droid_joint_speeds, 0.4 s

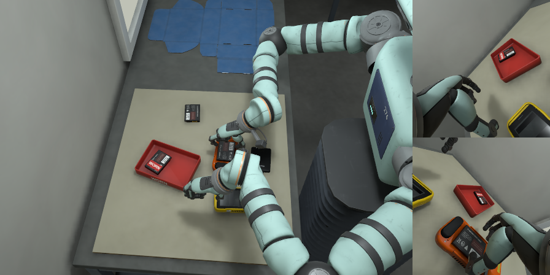R joints 70 34 -68 112 73 -118 131, 473 -30 58, 1 1 -100, 100 -9 1, 34, tips 13 8 93, 13 73 95, 5 37 62. L joints 79 62 -74 114 73 -84 103, 529 163 101, 0 0 -100, -100 0 0, 43, tips 13 -1 99, 13 -77 100, 5 -37 62. Torso joints 242. Base. Camera 465 593 981, 7 -58 -81, -100 -7 -3

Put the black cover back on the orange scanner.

[0.01, 0.00, 0.00, 0.01, 0.02, -0.02, 0.01, 0.55, 0.000, 0.000, 0.000, -0.001, -0.004, 0.000, 0.000, 0.000, 0.000, 0.00, 0.00, 0.00, 0.00, 0.00, 0.00, 0.00, 0.46, 0.000, 0.000, 0.000, 0.000, 0.000, 0.000, 0.000, 0.000, 0.000, 0.000, 0.000, 0.000, 0.000]
